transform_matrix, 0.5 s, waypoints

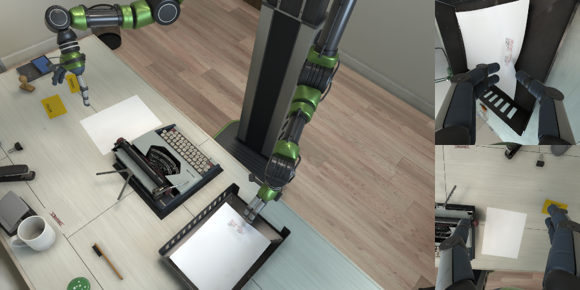R 675 -399 276, 32 -4 -95, 3 -100 5, 126, tips 0 -75 145, 12 74 147, -12 74 147. L 551 319 70, 61 -6 -79, -79 7 -61, 27, tips 0 23 145, 12 -21 146, -12 -21 147. Camera 1037 462 1119, -49 -32 -81, -62 78 7
right matrix: 0.946 0.034 0.322 0.675 0.048 -0.998 -0.037 -0.399 0.320 0.050 -0.946 0.276; gripper: 0.126; thumb: 0.000 -0.075 0.145; index: 0.012 0.074 0.147; middle: -0.012 0.074 0.147
left matrix: -0.095 -0.786 0.610 0.551 -0.996 0.073 -0.061 0.319 0.003 -0.613 -0.790 0.070; gripper: 0.027; thumb: 0.000 0.023 0.145; index: 0.012 -0.021 0.146; middle: -0.012 -0.021 0.147

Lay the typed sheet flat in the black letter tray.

right matrix: 0.946 0.034 0.322 0.675 0.048 -0.998 -0.036 -0.399 0.320 0.049 -0.946 0.276
left matrix: -0.094 -0.875 0.475 0.596 -0.996 0.081 -0.047 0.314 0.002 -0.477 -0.879 0.046
